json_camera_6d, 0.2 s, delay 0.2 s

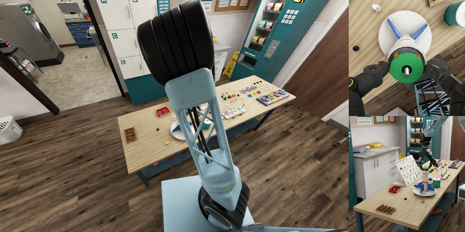R 76 -48 868, 3 68 73, 96 18 -20, 59, tips 0 -42 176, 30 110 168, 0 40 178, -30 110 168. Base. Camera 877, 0 -68 -74
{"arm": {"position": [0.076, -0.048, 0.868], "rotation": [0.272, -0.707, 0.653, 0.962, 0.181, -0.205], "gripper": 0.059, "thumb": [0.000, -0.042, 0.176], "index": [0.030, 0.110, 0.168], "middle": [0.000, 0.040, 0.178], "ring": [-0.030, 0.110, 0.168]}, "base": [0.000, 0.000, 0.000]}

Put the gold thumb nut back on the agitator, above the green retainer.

{"arm": {"position": [0.047, -0.050, 0.825], "rotation": [0.405, -0.673, 0.619, 0.914, 0.295, -0.278], "gripper": 0.038, "thumb": [0.000, -0.033, 0.175], "index": [0.030, 0.122, 0.159], "middle": [0.000, 0.029, 0.177], "ring": [-0.030, 0.122, 0.159]}, "base": [0.000, 0.000, 0.000]}
